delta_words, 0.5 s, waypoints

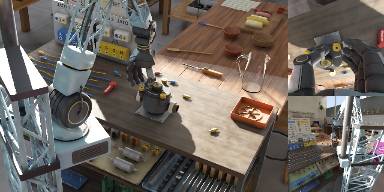R 29 1018 1621, 0 100 -1, -66 1 75, 39, tips 0 -32 176, 30 30 178, 0 30 178, -30 30 178. Base. Camera 2010, 2 56 83, 100 -4 0

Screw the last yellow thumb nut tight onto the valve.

R right 1 away 2 ccw 54 open 1t500501500i500499500m500501500r500500500 B500500500
